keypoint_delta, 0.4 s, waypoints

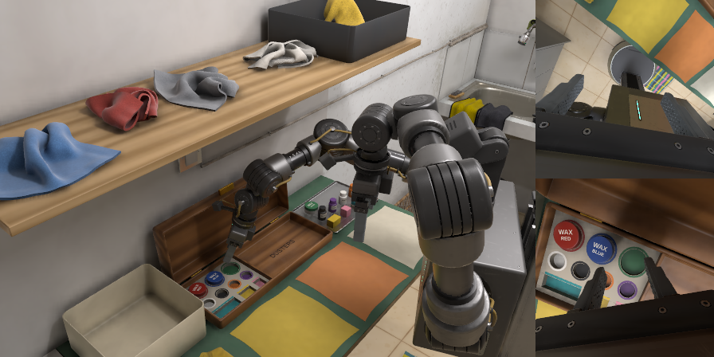R -113 966 1175, -33 94 4, 12 0 99, 54. L 199 605 843, 0 100 0, 32 0 95, 110. Base. Camera 1060, 0 52 86, 100 0 0

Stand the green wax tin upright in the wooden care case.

R609498613506503500509503499 L501500500499500500499499500 B500500500
